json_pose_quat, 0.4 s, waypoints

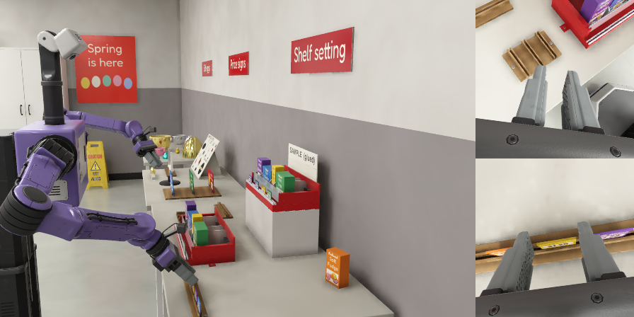R 447 -347 59, 67 -1 -74, -1 -100 0, 49. L 402 432 249, 49 -50 -71, -71 -70 0, 20. Base. Camera 293 -1560 628, 23 96 -18, 97 -24 0
{"right": {"position": [0.447, -0.347, 0.059], "rotation": [0.002, 0.933, -0.004, 0.360], "gripper": 0.049}, "left": {"position": [0.402, 0.432, 0.249], "rotation": [0.147, 0.854, -0.357, 0.349], "gripper": 0.020}, "base": [0.000, 0.000, 0.000]}

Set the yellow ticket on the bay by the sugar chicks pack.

{"right": {"position": [0.451, -0.348, 0.041]}, "left": {"position": [0.402, 0.431, 0.249], "rotation": [0.147, 0.852, -0.363, 0.348]}}
